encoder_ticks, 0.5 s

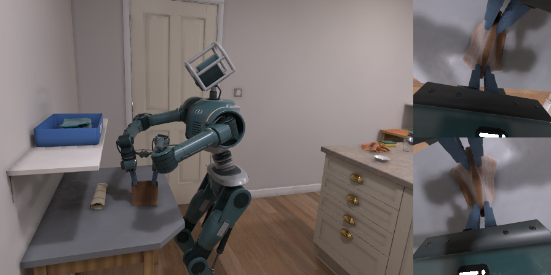R joints 77 16 -92 88 89 -85 -99, 416 -4 871, -18 5 -98, 16 99 2, 11. L joints 72 20 -94 122 59 -91 93, 327 13 872, 19 -3 -98, -16 -99 0, 10. Torso joints 400. Base. Camera 532 1320 1426, -33 -91 -24, -94 33 4
2927,2227,1006,3047,3058,1081,922,11,2867,2277,977,3434,2720,1016,3106,10,400,0,0,2048

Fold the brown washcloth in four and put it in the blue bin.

2955,2305,1058,3166,3078,1076,1146,7,2950,2310,1006,3489,2810,1022,2929,7,400,0,0,2048
